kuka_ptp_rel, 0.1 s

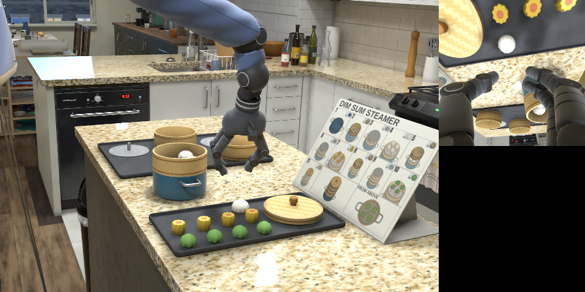R joints 99 52 -121 87 -58 23 -53, 799 -413 128, -5 31 -95, -100 -1 5, 48, tips 0 -36 177, 15 35 179, -15 35 179. Torso joints 913. Base. Camera 501 -1705 583, 18 94 -29, 98 -18 3

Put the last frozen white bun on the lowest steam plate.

PTP_REL {A1 -1.28, A2 -1.40, A3 -1.06, A4 -2.47, A5 0.67, A6 1.06, A7 -2.37}
GRIP(48.6)
SET_torso({t1 5.4})
